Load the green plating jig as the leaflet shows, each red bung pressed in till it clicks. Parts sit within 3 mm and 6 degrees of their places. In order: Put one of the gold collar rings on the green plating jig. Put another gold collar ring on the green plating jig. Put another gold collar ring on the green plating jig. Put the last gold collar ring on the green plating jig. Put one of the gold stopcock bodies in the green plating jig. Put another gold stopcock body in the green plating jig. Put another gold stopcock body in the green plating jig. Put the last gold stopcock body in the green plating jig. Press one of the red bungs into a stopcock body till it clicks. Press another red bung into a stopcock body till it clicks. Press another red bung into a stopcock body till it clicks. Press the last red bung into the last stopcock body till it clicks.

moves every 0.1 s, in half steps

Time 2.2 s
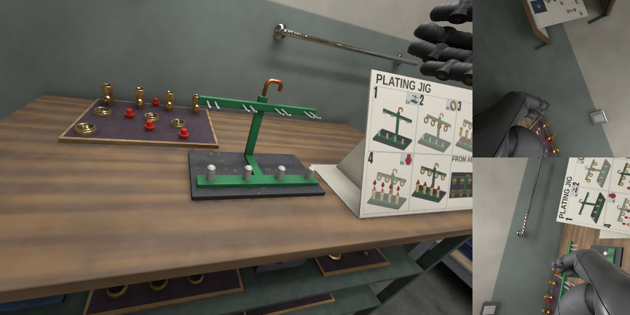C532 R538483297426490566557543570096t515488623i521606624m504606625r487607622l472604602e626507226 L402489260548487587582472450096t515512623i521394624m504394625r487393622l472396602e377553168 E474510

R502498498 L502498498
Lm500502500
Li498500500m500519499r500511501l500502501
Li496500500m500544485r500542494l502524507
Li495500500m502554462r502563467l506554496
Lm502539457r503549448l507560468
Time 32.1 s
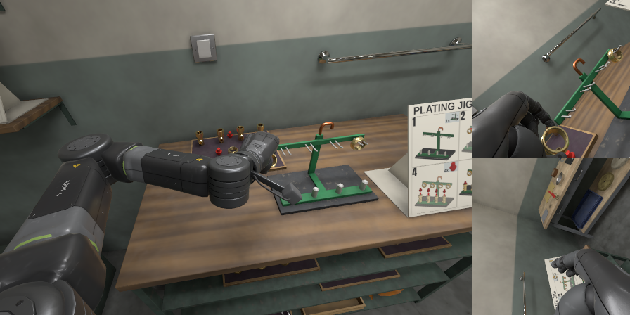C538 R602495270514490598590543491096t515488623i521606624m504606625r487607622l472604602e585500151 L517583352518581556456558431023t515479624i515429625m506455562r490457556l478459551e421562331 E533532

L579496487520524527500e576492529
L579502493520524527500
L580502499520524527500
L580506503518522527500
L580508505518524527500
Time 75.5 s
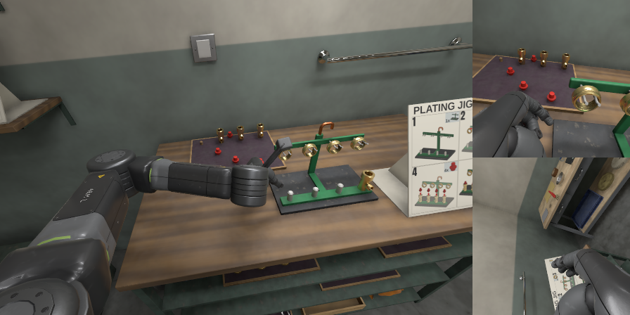C538 R602495270514490599590543492096t515488623i521606624m504606625r487607622l472604602e585500151 L516603358558575532548500412031t515485625i515421626m506457574r490460566l478461560e423572331 E533532

L419494589500504500500
L426492598500504500500e430470464
L432492602e448472471
L434492602500502500500
L436492600500504500500
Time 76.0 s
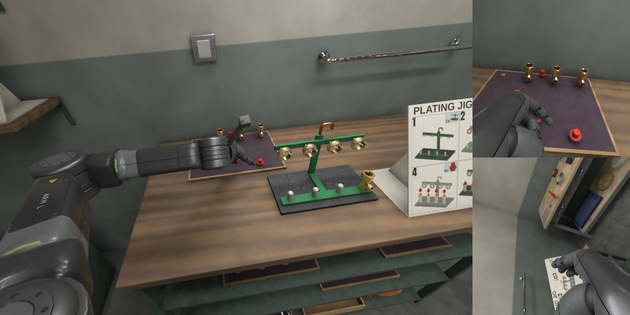C538 R602495270514490598590543491096t515488623i521606624m504606625r487607622l472604602e585500151 L500602379559575530546499411031t515485625i515421626m506457574r490460566l478461560e407566323 E533532

L434490602
L436492602502504500500
L436492602
L436492604500502500500
L438492603500502500500e515492513
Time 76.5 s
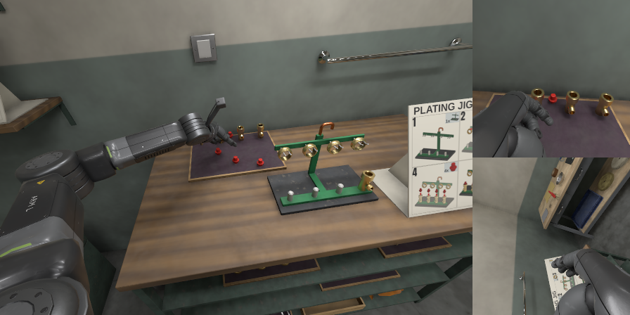C538 R602495270514490599590543491096t515488623i521606624m504606625r487607622l472604602e585500151 L484600408560575528543499410031t515485625i515421626m506457574r490460566l478461560e404565322 E533532

L438492603500504500500e523492517
L440492597e531496522
L451498581502502500500e535502524
L467508556
L484510529
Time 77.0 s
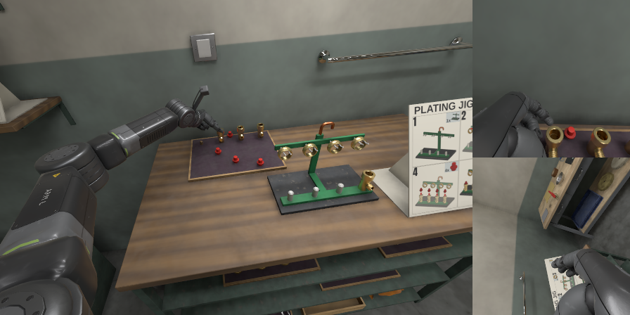C538 R602495270514490599590543491096t515488623i521606624m504606625r487607622l472604602e585500151 L471600429561575527540500408031t515485625i515421626m506457574r490460566l478461560e411564326 E533532

hold
hold
L504498498500500500500
hold
hold
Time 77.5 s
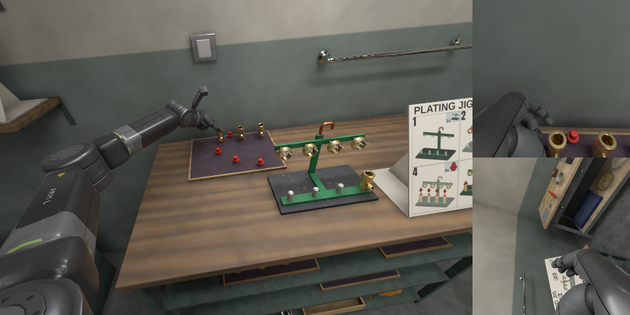C538 R602495270514490599590543491096t515488623i521606624m504606625r487607622l472604602e585500151 L470600431561575527540500409031t515485625i515421626m506457574r490460566l478461560e412565326 E533532

L506508508
L509516515
L509522515
L504520508t500497500i500504500
L502518502t500494500i500506500
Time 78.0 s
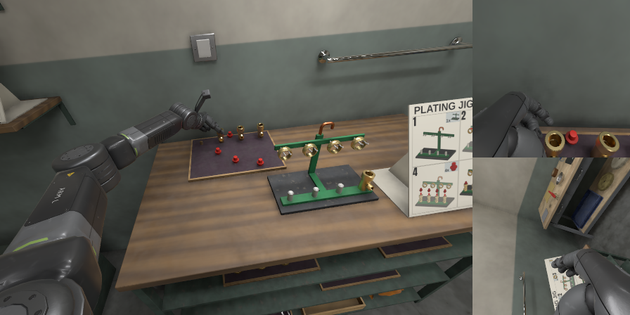C538 R602495270514490599590543491096t515488623i521606624m504606625r487607622l472604602e585500151 L471605433561575527540500408030t515484625i515422626m506457574r490460566l478461560e416566328 E533532

L500516500i500506500
L500510498t500495500i500507500
Lt500495500i500507500
Lt500495500i500507500
Lt500495500i500507500
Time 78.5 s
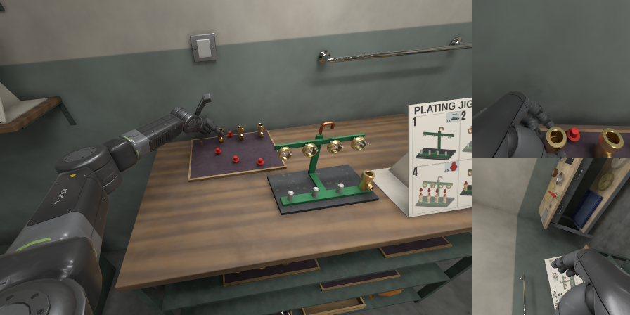C538 R602495270514490599590543491096t515488623i521606624m504606625r487607622l472604602e585500151 L471607434561575527540500409017t515476625i515432626m506457574r490460566l478461560e416567328 E533532

Lt500495499i500503499
Lt500496499i500506498
Lt501492498i502511497m500500498r500500498l501499498
Lt501487497i502515496m500500497r500500497
Lt501486497m500500497l501499497
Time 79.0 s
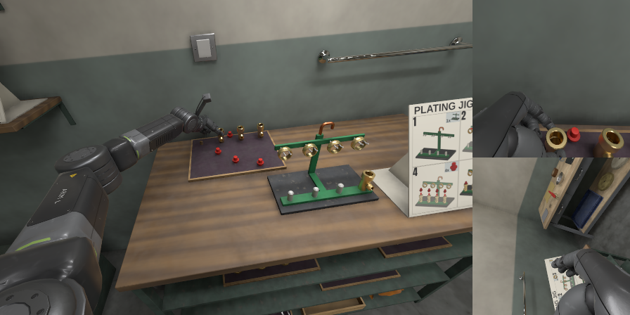C538 R602495270514490599590543491096t515488623i521606624m504606625r487607622l472604602e585500151 L471607434561575527540500409014t515475625i515435626m506457572r490460564l479461558e416567328 E533532

Lm500500497r500500497
Lt502486496m500500497r500500497l501500498
Lm500500497r500500497l500500498
hold
L504496498i502514496m500500497r500499497l500500498
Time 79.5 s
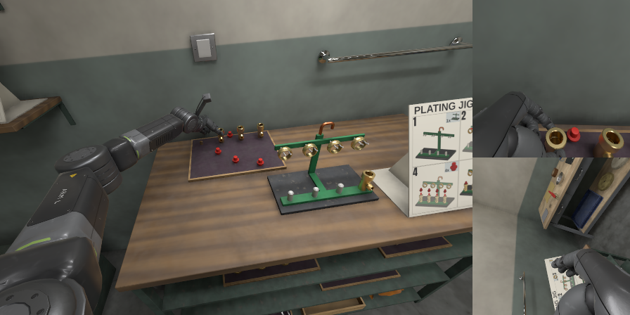C538 R602495270514490599590543491096t515488623i521606624m504606625r487607622l472604602e585500151 L471607434561575527540500409014t515474624i515435626m506456568r490460560l479460555e416567328 E533532

hold
L504496498m500500497r500499497l500499498
hold
Lm500499498r500499498l500499498
hold
L502484498
L502460498
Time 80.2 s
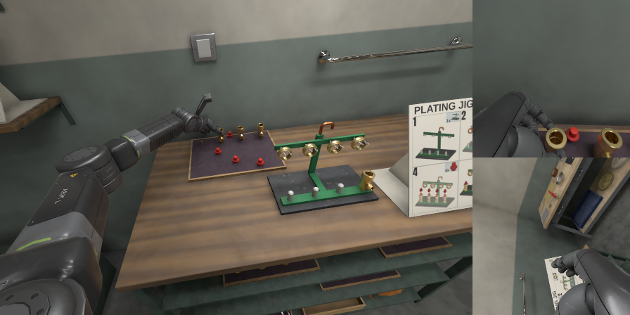C538 R602495270514490599590543491096t515488623i521606624m504606625r487607622l472604602e585500151 L472607434561575527540500409014t515475624i515435626m506455563r490458556l478459551e416567328 E533532

L509444483
L523446455
L541458424
L552472405
L558482395e459486474
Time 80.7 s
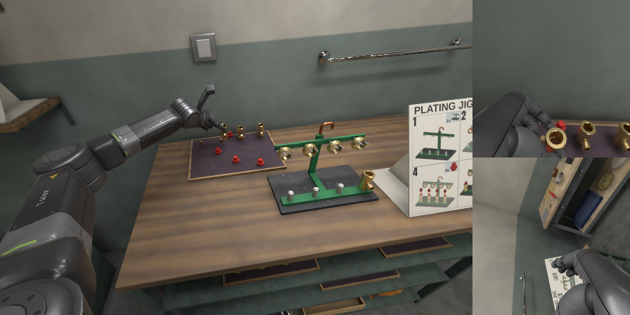C538 R602495270514490599590543491096t515488623i521606624m504606625r487607622l472604602e585500151 L478596421561574527541500409014t515475624i515435626m506455563r490458556l478459551e409564324 E533532

L561486389
L561486389
L561488391
L563486391
L563486391
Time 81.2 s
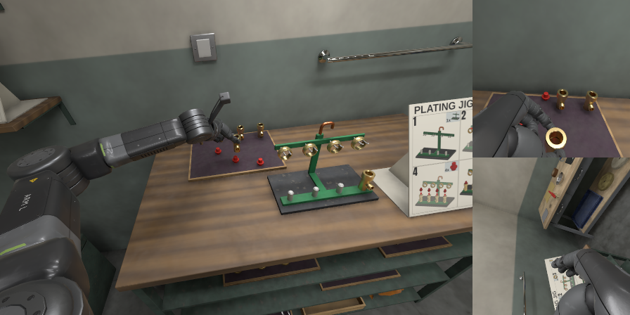C538 R602494270514490598590543491096t515488623i521606624m504606625r487607622l472604602e585500151 L491593394561574528541500409014t515475624i515435626m506455563r490458556l478459551e403562321 E533532

L561486389
L561488391e517498513
L562488394e531498522
L566488394e544502531
L574488398e562508540
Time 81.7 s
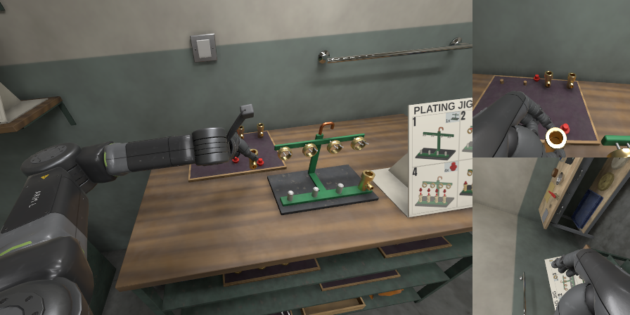C538 R602495270514490598590543491096t515488623i521606624m504606625r487607622l472604602e585500151 L503591370561574528541500409014t515475624i515435626m506455563r490458556l478459551e408563324 E533532

L582490405e585510547
L593490417e607510552
L602496434e625512551
L613496457e634510544
L619500479e634508532
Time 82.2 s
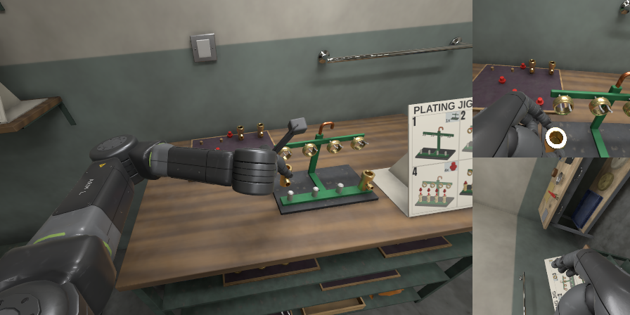C538 R602495270514490598590543491096t515488623i521606624m504606625r487607622l472604602e585500151 L527589348561574527541500409014t515475624i515435626m506455563r490458556l478459551e435565335 E533532

L620502501e625504517
L619504519e616502509
L615502527e606500500
L612504531e603500494
L599508528e587500491
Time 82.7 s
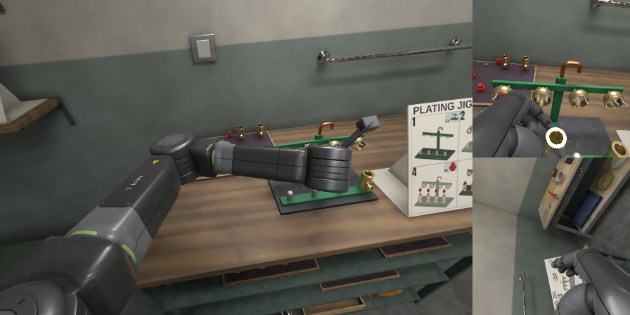C538 R602495270514490598590543491096t515488623i521606624m504606625r487607622l472604602e585500151 L557591351561575527541500409014t515475624i515435626m506455563r490458556l478459551e463566336 E533532

L573516520
L541514510
L516506505
hold
hold
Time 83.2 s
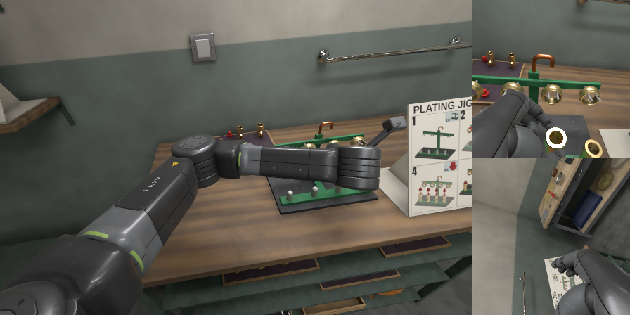C538 R602495270514490598590543491096t515488623i521606624m504606625r487607622l472604602e584500151 L567593353561575527540500409014t515475624i515435626m506455563r490458556l478459551e472567334 E533532

hold
hold
hold
L496498500
L494498502
hold
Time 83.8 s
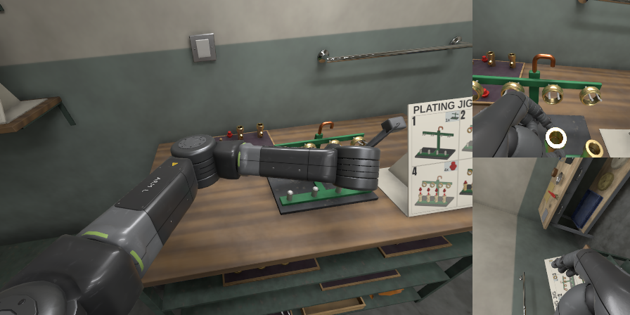C538 R602495270514490599590543491096t515488623i521606624m504606625r487607622l472604602e584500151 L567593353561575527540500409014t515475624i515435626m506455563r490458556l478459551e472567334 E533532

hold
hold
L496504500
L496512500
L496520500
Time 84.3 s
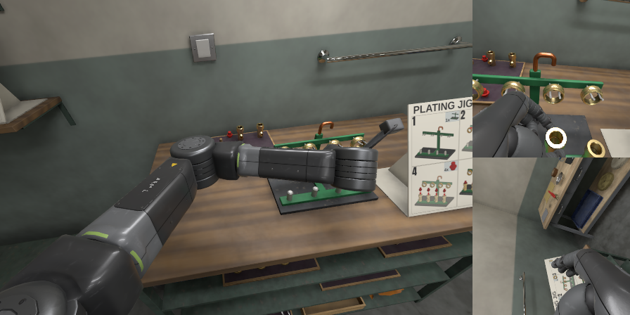C538 R602495270514490598590543491096t515488623i521606624m504606625r487607622l472604602e585500151 L567595353561575527540500409014t515474624i515435626m506455563r490458556l478459551e472568334 E533532

L498520500
L498524500
L498528500
L498530498
L496528498e498510498
